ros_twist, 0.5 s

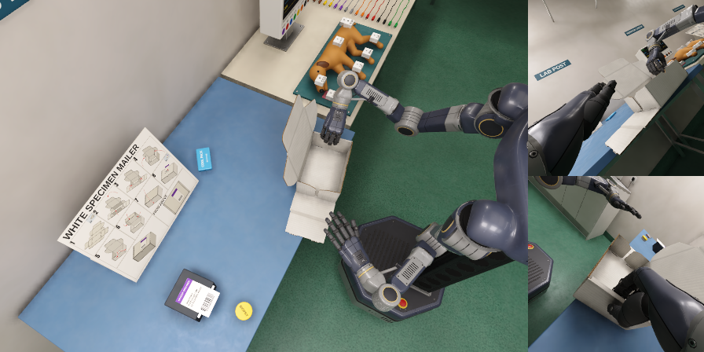R 518 -94 863, -1 11 -99, -20 97 11, 3, tips 16 37 123, 22 55 125, 4 55 124, -13 55 121, -28 56 109. L 352 260 859, 65 -38 -66, -57 35 -75, 29, tips 55 -104 74, 27 -143 97, 4 -154 102, -18 -145 97, -40 -123 85. Base. Camera 407 691 1923, 23 -42 -88, -88 -48 0

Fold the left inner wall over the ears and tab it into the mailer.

right_twist: {linear: {x: 0.000, y: 0.000, z: 0.000}, angular: {x: 0.00, y: 0.00, z: 0.00}}
right_gripper: {position: 0.000}
right_thumb: {thumb_x: 0.000, thumb_y: 0.000, thumb_z: 0.000}
right_index: {index_x: 0.000, index_y: 0.000, index_z: 0.000}
right_middle: {middle_x: 0.000, middle_y: 0.000, middle_z: 0.000}
right_ring: {ring_x: 0.000, ring_y: 0.000, ring_z: 0.000}
right_little: {little_x: 0.000, little_y: 0.000, little_z: 0.000}
left_twist: {linear: {x: -0.020, y: 0.034, z: 0.000}, angular: {x: -0.07, y: -0.09, z: 0.18}}
left_gripper: {position: 0.029}
left_thumb: {thumb_x: 0.000, thumb_y: 0.000, thumb_z: 0.000}
left_index: {index_x: 0.000, index_y: 0.000, index_z: 0.000}
left_middle: {middle_x: 0.000, middle_y: 0.000, middle_z: 0.000}
left_ring: {ring_x: 0.000, ring_y: 0.000, ring_z: 0.000}
left_little: {little_x: 0.000, little_y: 0.000, little_z: 0.000}
cmd_vel: {linear: {x: 0.000, y: 0.000}, angular: {z: 0.000}}
